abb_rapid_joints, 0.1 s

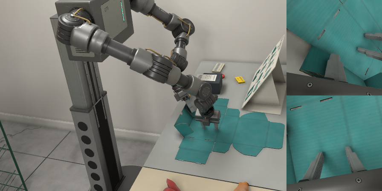R joints 65 -3 -126 46 -29 15 62, 546 10 17, 0 38 -93, 100 0 0, 50. L joints 46 28 -103 102 -15 -62 146, 435 97 47, 51 -16 -84, 35 -86 38, 0. Torso joints 920. Base. Camera 890 -1364 1031, -39 78 -49, 92 38 -12
T_ROB_R: MoveAbsJ [65.5,-3.2,-126.1,45.5,-29.3,15.3,61.6], vmax, fine, tool0;
T_ROB_R: g_MoveTo 50.2;
T_ROB_L: MoveAbsJ [46.2,27.6,-103.1,102.3,-14.5,-62.2,145.5], vmax, fine, tool0;
T_ROB_L: g_MoveTo 0.0;
Set_torso [920.1];
Set_base [0.0,0.0,0.0];

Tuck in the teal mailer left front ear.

T_ROB_R: MoveAbsJ [63.7,-4.8,-127.2,41.0,-28.8,17.5,60.8], vmax, fine, tool0;
T_ROB_R: g_MoveTo 50.4;
T_ROB_L: MoveAbsJ [46.0,26.4,-100.3,99.8,-17.9,-60.6,146.4], vmax, fine, tool0;
T_ROB_L: g_MoveTo 0.2;
Set_torso [919.2];
